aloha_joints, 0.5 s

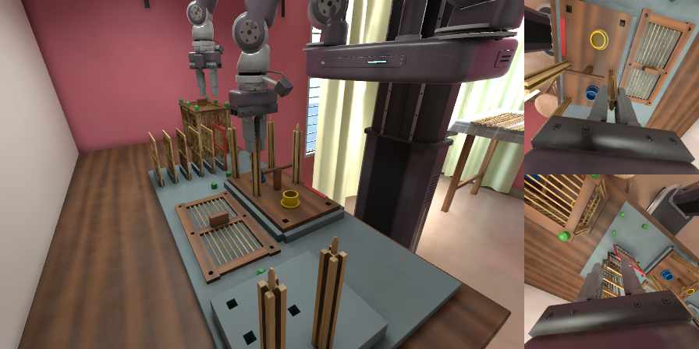R joints 36 24 29 96 0 31 -81, 370 -411 1046, 0 0 -100, -71 70 0, 34. L joints -33 47 14 97 0 21 -55, 401 -34 961, 1 0 -100, 100 3 1, 18. Torso joints 849. Base. Camera 650 434 1137, -45 -79 -43, -86 51 -3
[-0.578, 0.826, 0.251, 1.696, 0.004, 0.360, -0.966, 0.19, 0.623, 0.414, 0.509, 1.683, 0.005, 0.533, -1.420, 0.36, 0.849, 0.000, 0.000, 0.000]

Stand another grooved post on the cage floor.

[-0.579, 0.818, 0.248, 1.699, 0.002, 0.368, -0.964, 0.34, 0.623, 0.413, 0.509, 1.684, 0.005, 0.532, -1.420, 0.36, 0.849, 0.000, 0.000, 0.000]
